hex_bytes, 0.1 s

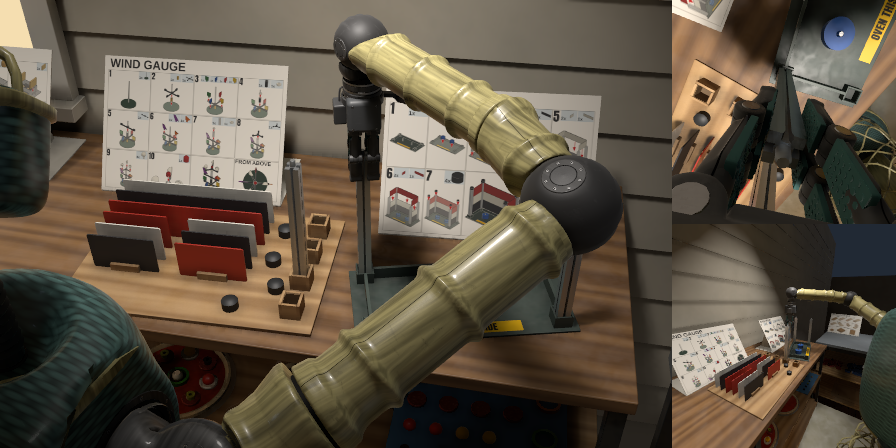R 22 775 1182, 0 100 0, 6 0 -100, 23. Base. Camera 1040, -2 61 80, 100 3 0

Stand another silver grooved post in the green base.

80080481C800800800FFF800800800
